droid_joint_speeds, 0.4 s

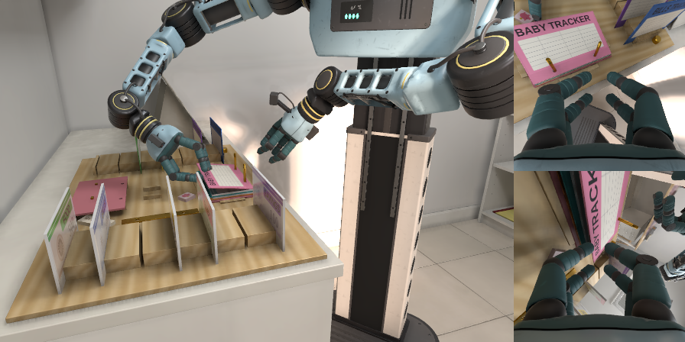R joints 41 74 -78 84 -43 72 36, 336 -300 867, -22 77 -59, -51 43 75, 13, tips 19 -15 130, 19 15 131, -19 14 131, -19 -15 131. L joints 54 0 -112 110 -162 51 -23, 174 -219 886, 6 -70 -71, -91 -34 25, 19, tips 19 18 131, 19 -18 131, -19 -18 131, -19 18 131. Torso joints 767. Base. Camera 894 213 1140, -79 -51 -34, -54 84 -2

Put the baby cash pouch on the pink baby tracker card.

[0.42, 0.12, 0.17, 0.73, -0.68, -0.21, 0.90, 0.86, 0.000, 0.000, 0.000, 0.000, 0.000, 0.000, 0.000, 0.000, 0.000, 0.000, 0.000, 0.000, 0.00, 0.00, 0.00, 0.00, 0.00, 0.00, 0.00, 0.82, 0.000, 0.000, 0.000, 0.000, 0.000, 0.000, 0.000, 0.000, 0.000, 0.000, 0.000, 0.000, 0.000, 0.000, 0.000, 0.000]
